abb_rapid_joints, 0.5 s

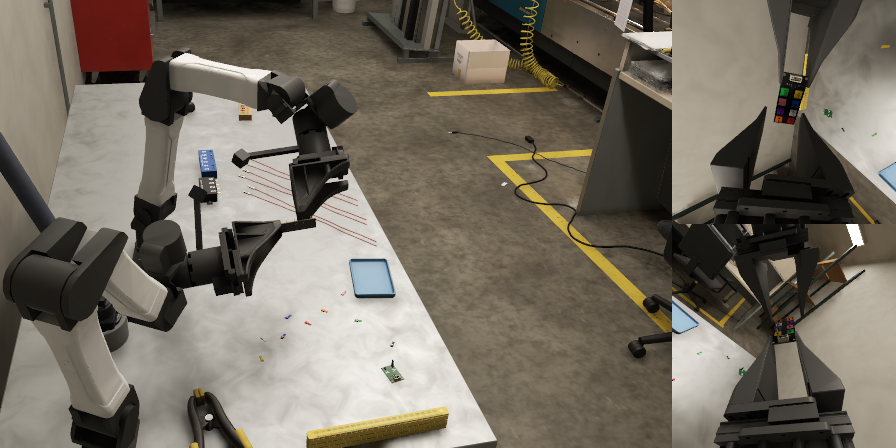R joints 65 -11 158 -72 149 104, 318 -42 254, 99 9 14, -8 -46 88, 29. L joints 28 12 80 43 44 46, 363 -24 274, 10 -86 -49, 9 50 -86, 44. Camera 275 -1005 865, 13 84 -53, 99 -12 5
T_ROB_R: MoveAbsJ [64.7,-11.2,157.8,-71.6,148.5,104.1], vmax, fine, tool0;
T_ROB_R: g_MoveTo 28.8;
T_ROB_L: MoveAbsJ [28.0,11.6,80.1,43.2,44.4,45.9], vmax, fine, tool0;
T_ROB_L: g_MoveTo 43.7;

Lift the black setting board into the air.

T_ROB_R: MoveAbsJ [65.7,-15.3,158.6,-65.2,145.2,94.6], vmax, fine, tool0;
T_ROB_R: g_MoveTo 18.8;
T_ROB_L: MoveAbsJ [23.4,23.1,58.4,69.4,50.2,23.5], vmax, fine, tool0;
